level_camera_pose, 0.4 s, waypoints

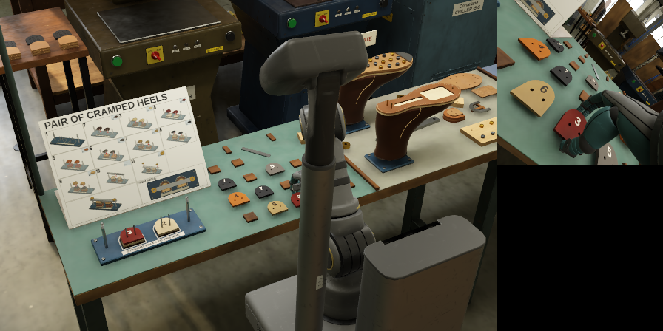R 128 1116 1385, 0 100 0, -38 0 93, 52, tips 13 6 105, 18 71 105, 4 71 105. Base. Camera 1133, -1 59 81, 100 2 0
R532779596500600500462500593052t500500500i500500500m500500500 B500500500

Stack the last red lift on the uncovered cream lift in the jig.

R527772594500600500462500593034t501527496i499482498m500491498
